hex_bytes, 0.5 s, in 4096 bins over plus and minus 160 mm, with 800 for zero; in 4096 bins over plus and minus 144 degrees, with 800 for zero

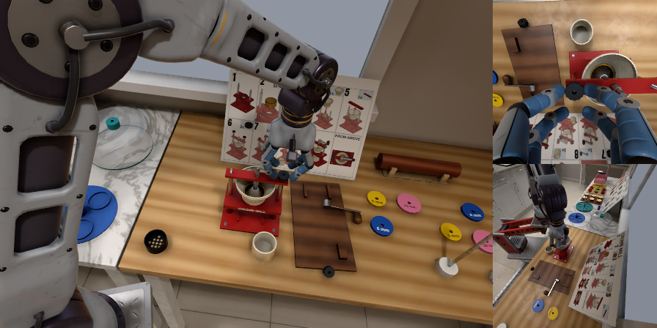R 121 517 446, 1 100 0, -99 1 12, 24, tips 18 -21 147, 18 20 147, -18 18 146, -18 -17 146. Base. Camera 708, 5 75 66, 100 -7 0

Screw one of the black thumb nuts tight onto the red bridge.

87C7358037FD802B7DF747FE9BB7048005DE6768005F56B28009FF6AB800800800
